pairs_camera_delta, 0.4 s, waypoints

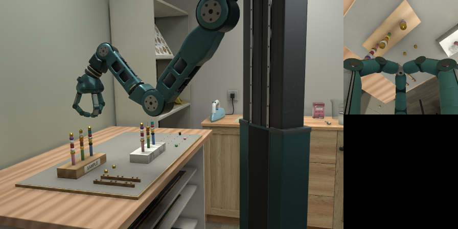R -294 11 1224, 3 99 16, 100 -3 1, 10, tips 0 -13 135, 11 7 136, -11 6 136. Base. Camera 405, -3 -99 -16

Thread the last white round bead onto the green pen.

position x=+80 y=-8 z=+63 rotation rx=+0.5 ry=+7.7 rz=+0.8 grip=-10 thumb thumb_x=+0 thumb_y=+4 thumb_z=-3 index index_x=-5 index_y=-4 index_z=-3 middle middle_x=+5 middle_y=-4 middle_z=-3 | base forward=+0 left=+0 turn_left=+0.0
